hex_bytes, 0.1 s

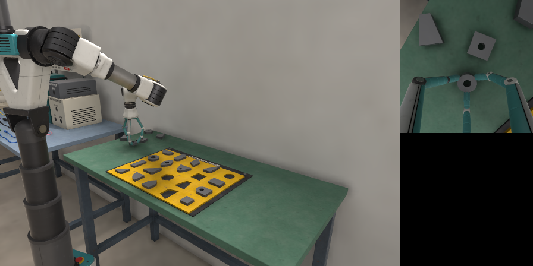R -382 547 1508, 0 100 0, 85 0 -53, 39, tips 0 -24 197, 23 14 198, -23 14 199. Base. Camera 572, 0 31 95, 100 0 0

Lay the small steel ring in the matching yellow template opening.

7F08AD7AC8017FE80FDCB8008008007F67F37FE800800800800800800
